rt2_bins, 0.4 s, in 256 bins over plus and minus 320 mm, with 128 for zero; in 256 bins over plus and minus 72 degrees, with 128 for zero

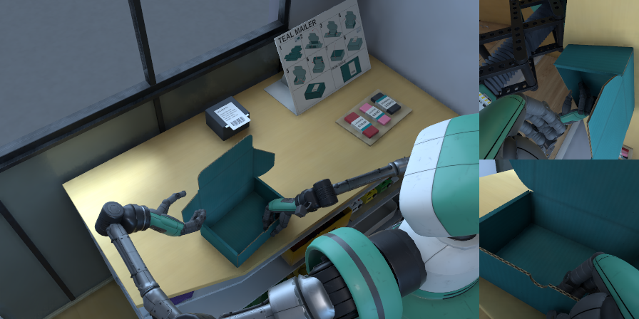R 381 151 27, -23 38 -89, 88 48 -3, 0, tips 15 41 123, 21 53 124, 4 52 124, -12 50 119, -27 51 108. L 442 369 234, 49 -86 -16, 72 29 63, 48, tips 15 -16 124, 21 -78 126, 4 -79 125, -13 -79 122, -28 -80 110. Base. Camera -179 516 1205, 56 -26 -78, -43 -90 0

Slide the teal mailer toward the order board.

0 128 128 128 128 129 128 255 128 128 128 128 128 128 128 128 128 128 128 128 128 128 128 134 129 134 127 128 128 128 128 128 128 128 128 128 128 128 128 128 128 128 128 128 128 128 128 128
